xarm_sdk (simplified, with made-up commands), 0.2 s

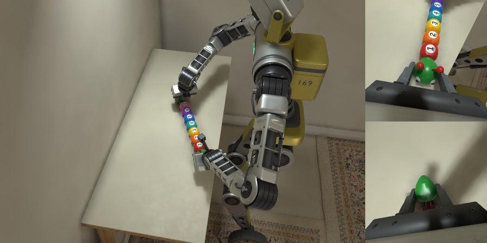R 396 -175 760, 17 -34 -93, -90 -43 0, 47. L 252 154 764, 27 -61 -74, -92 -40 0, 55. Base. Camera 180 1029 1898, 12 -68 -73, -98 -18 0
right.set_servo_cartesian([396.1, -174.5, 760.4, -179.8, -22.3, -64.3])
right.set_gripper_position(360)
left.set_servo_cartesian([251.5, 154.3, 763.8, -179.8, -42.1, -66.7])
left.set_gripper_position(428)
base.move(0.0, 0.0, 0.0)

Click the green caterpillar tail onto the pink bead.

right.set_servo_cartesian([392.6, -166.0, 760.4, -179.9, -22.4, -64.2])
right.set_gripper_position(260)
left.set_servo_cartesian([251.5, 154.3, 763.9, -179.8, -42.0, -66.7])
left.set_gripper_position(325)
base.move(0.1, 0.1, 0.0)
